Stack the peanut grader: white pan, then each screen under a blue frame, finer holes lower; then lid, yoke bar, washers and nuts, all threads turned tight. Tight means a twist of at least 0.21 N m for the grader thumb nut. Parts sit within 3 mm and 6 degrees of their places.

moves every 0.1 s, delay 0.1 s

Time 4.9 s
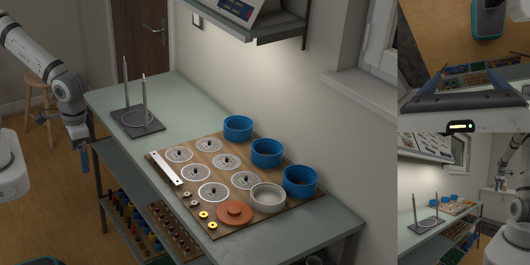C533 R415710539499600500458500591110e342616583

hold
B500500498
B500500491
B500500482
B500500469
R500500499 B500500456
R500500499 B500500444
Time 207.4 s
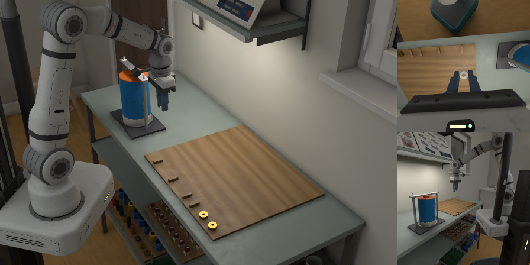C533 R467717627500600499449501586021e411617565

R478478551
R478480552
R478482552
R478485553
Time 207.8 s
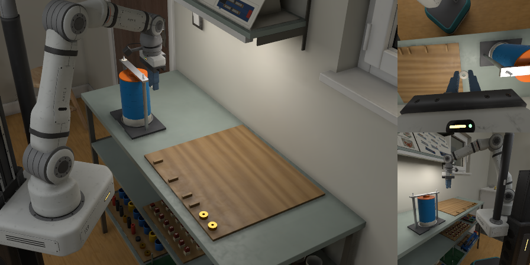C533 R459708648500600499449501586021e410619573

R478488552
R480493548
R483499541
R489508527
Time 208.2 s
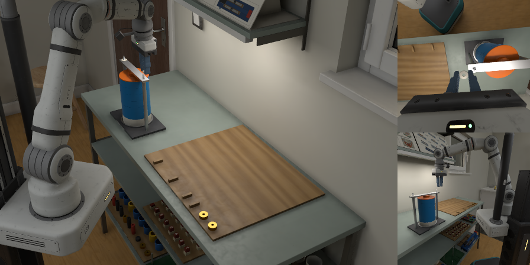C533 R450704668500600499449501586021e410624585

R495515514
R499512504
hold
hold
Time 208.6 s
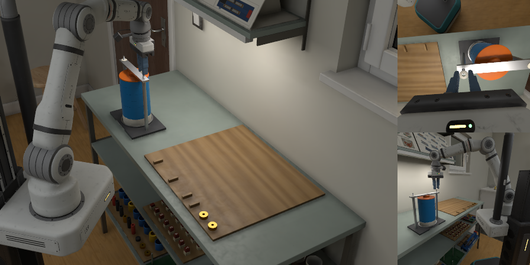C533 R448709674500600500449500586021e411627591

hold
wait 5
R499501500
R499502500
R499504501
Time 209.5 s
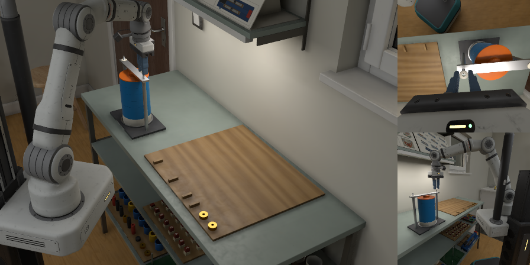C533 R448708674500600500449500586021e411627591

R500505501
R500506500
R500506500
R500500500
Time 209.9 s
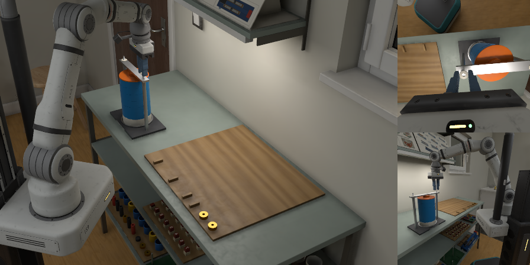C533 R448710674500600500449500586021e411627591

hold
hold
hold
hold
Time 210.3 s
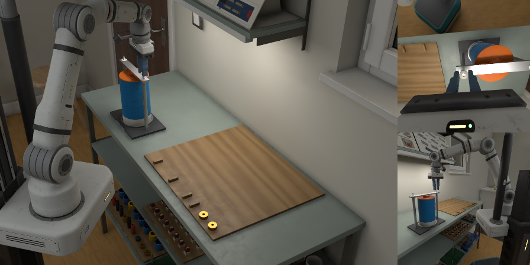C533 R448710674500600500449500586021e411627592

hold
R500499500
R500498500
R500497500
R500500500
R500504500
R500506500
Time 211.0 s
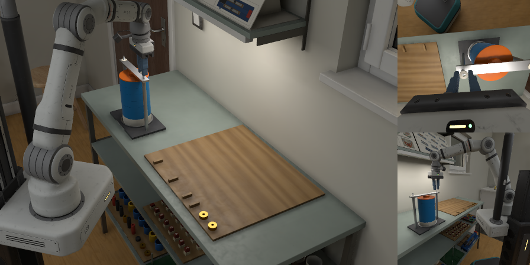C533 R448709674500600500449500586021e411627591

R500500500
hold
hold
hold
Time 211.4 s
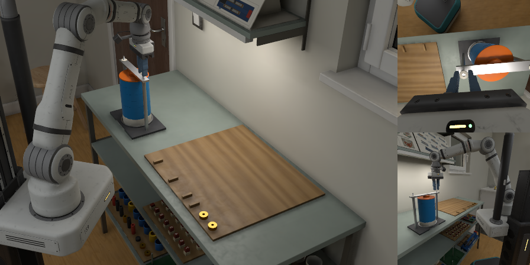C533 R448710674500600500449500586021e411627592

hold
hold
hold
hold
R500501500
hold
R500502500
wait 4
R500502500
hold
R499500501
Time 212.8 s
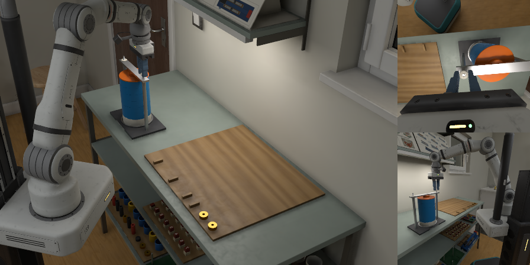C533 R448711674500600500449500586021e411627592

hold
R499501501
hold
R500502500
R500502500
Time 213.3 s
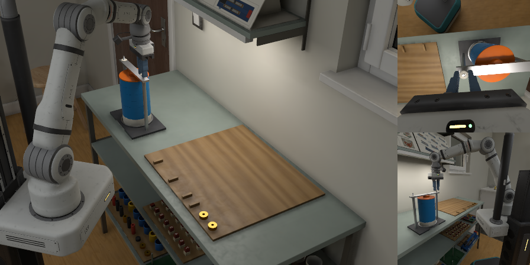C533 R448711674500600499449501586021e411627592

R500502500
R500502500
hold
R500502500
